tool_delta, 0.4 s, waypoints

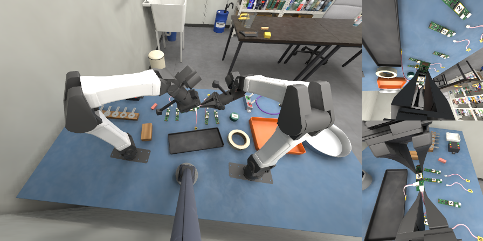R 103 483 396, -80 60 -5, -21 -19 96, 7. L 24 492 377, 45 85 27, -19 -20 96, 19. Camera 631, 0 84 53, 100 0 0

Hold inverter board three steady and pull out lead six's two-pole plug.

R500500500500500500493 L500500500500500500490
